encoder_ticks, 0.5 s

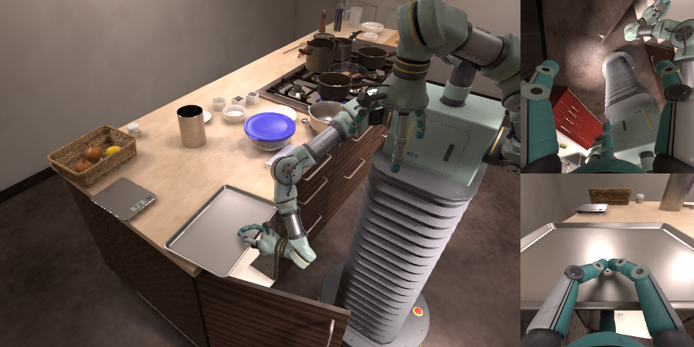R joints 69 25 -131 76 104 -151 -19, 483 -442 914, 13 -98 -15, -87 -4 -49, 4, tips 0 -6 147, 7 5 147, -13 8 148. L joints 141 -7 -110 44 -93 143 -95, 452 -43 1468, 0 0 -100, 0 -100 0, 142, tips 0 82 147, 71 -41 147, -71 -41 147. Torso joints 490. Camera 1083 106 1876, -61 -47 -64, -61 79 0
2832,2331,560,2915,3226,334,1832,4,0,-6,147,7,5,147,-13,8,148,3652,1970,799,2546,991,3673,972,142,0,82,147,71,-41,147,-71,-41,147,490

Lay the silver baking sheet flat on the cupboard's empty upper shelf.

3055,2449,584,3148,3392,339,1827,26,0,18,131,-20,-12,123,19,-11,123,3653,1976,804,2557,993,3667,982,142,0,82,147,71,-41,147,-71,-41,147,491
